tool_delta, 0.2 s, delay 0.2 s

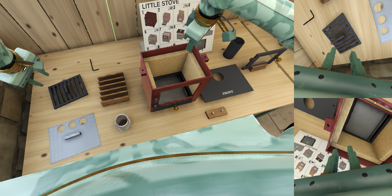R 165 368 398, 0 98 21, -64 16 -75, 23. L -404 445 304, -4 97 24, -33 22 -92, 35. Base. Head -14 64. Camera 654, 0 90 44, 100 0 0

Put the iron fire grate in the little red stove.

R529411507517498453500 L492488572492499557500
